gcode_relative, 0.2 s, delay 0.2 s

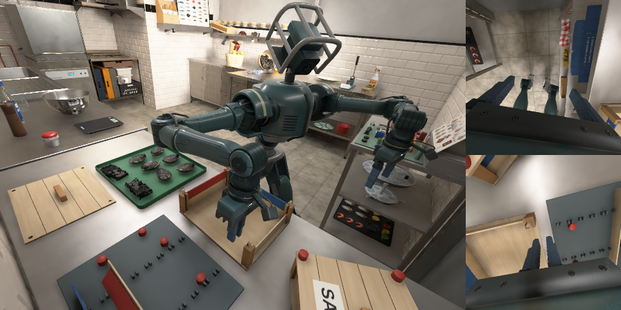R 371 -489 114, 3 -9 -100, 25 -96 9, 14. L 463 36 153, 0 0 -100, 0 -100 0, 110. Base. Camera 636 -716 543, -69 52 -51, 56 82 8

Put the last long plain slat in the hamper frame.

T1 G91 G1 X13.0 Y-45.6 Z0.8 A-0.8 B-0.1 C0.1 S13.7
